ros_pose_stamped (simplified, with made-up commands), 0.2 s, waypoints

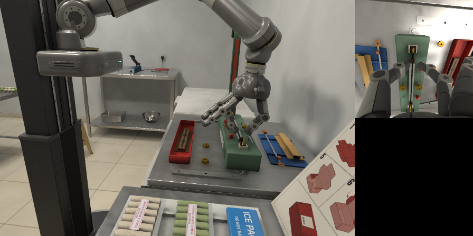R 643 -108 118, -7 0 -100, -100 1 7, 18, tips 0 -22 176, 30 122 159, 0 20 178, -30 125 157. Base. Camera 499 -794 366, -10 94 -32, 99 11 3
pose: {position: {x: 0.6433, y: -0.1082, z: 0.1181}, orientation: {x: 0.705, y: -0.709, z: -0.026, w: 0.023}}
gripper: {position: 0.0181}
thumb: {thumb_x: 0.0000, thumb_y: -0.0216, thumb_z: 0.1755}
index: {index_x: 0.0303, index_y: 0.1224, index_z: 0.1591}
middle: {middle_x: 0.0000, middle_y: 0.0198, middle_z: 0.1780}
ring: {ring_x: -0.0303, ring_y: 0.1245, ring_z: 0.1569}
base: {forward: 0.0000, left: 0.0000, turn_left: 0.000}

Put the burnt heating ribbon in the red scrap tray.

pose: {position: {x: 0.6431, y: -0.1091, z: 0.1019}, orientation: {x: 0.707, y: -0.706, z: -0.026, w: 0.024}}
gripper: {position: 0.0188}
thumb: {thumb_x: 0.0000, thumb_y: -0.0227, thumb_z: 0.1760}
index: {index_x: 0.0303, index_y: 0.1257, index_z: 0.1558}
middle: {middle_x: 0.0000, middle_y: 0.0202, middle_z: 0.1786}
ring: {ring_x: -0.0303, ring_y: 0.1246, ring_z: 0.1568}
base: {forward: 0.0001, left: 0.0000, turn_left: 0.001}
